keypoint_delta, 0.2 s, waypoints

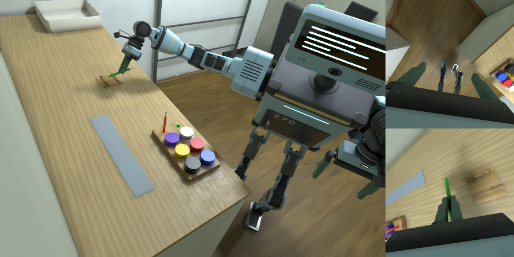R -223 685 1024, -36 80 -47, -45 30 84, 8. L 477 509 373, 0 100 0, -90 0 44, 110. Base. Camera 791, 11 70 71, 99 -16 0

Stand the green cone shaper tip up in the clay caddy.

R522495473529510501543510487 L500501500500500500500500500 B500500500
